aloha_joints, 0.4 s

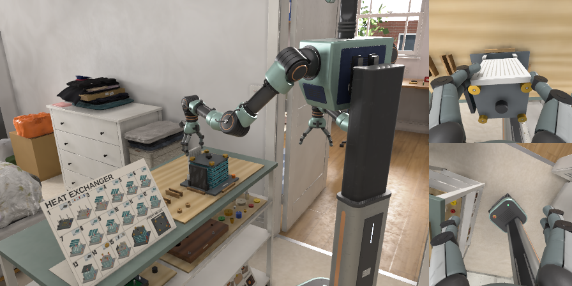R joints -4 -7 114 -7 -109 127, 384 -209 127, -1 0 -100, -64 -77 0, 126, tips 0 -80 143, 12 78 144, -12 79 144. L joints 28 27 72 24 -101 103, 544 440 169, 1 0 -100, 37 -93 0, 88, tips 0 57 145, 12 -41 146, -12 -55 146. Torso joints 917. Base. Camera -912 1055 759, 84 -42 -33, -46 -89 -3
[0.488, 0.469, 1.256, 0.422, -1.767, 1.806, 0.70, 0.000, 0.057, 0.145, 0.012, -0.041, 0.146, -0.012, -0.055, 0.146, -0.077, -0.124, 1.985, -0.130, -1.908, 2.216, 1.00, 0.000, -0.080, 0.143, 0.012, 0.078, 0.144, -0.012, 0.079, 0.144, 0.917, 0.000, 0.000, 0.000]

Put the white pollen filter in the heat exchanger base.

[0.474, 0.478, 1.252, 0.445, -1.743, 1.792, 0.58, 0.000, 0.048, 0.146, 0.012, -0.039, 0.146, -0.012, -0.042, 0.147, -0.076, -0.124, 1.985, -0.129, -1.908, 2.217, 1.00, 0.000, -0.079, 0.143, 0.012, 0.079, 0.144, -0.012, 0.079, 0.144, 0.917, 0.000, 0.000, 0.000]
